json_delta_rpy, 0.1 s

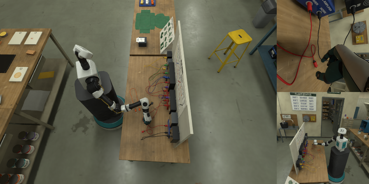R 395 -546 93, -48 -18 -86, 36 -93 0, 19, tips 15 23 124, 15 70 126, 7 43 74, -10 40 66, -21 39 60. Base. Camera 272 -956 1562, 10 46 -88, 96 -29 -5

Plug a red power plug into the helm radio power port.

{"arm": {"position": {"x": -4.9, "y": -15.3, "z": 0.1}, "rotation": {"roll": 0.1, "pitch": -0.3, "yaw": -3.1}}}
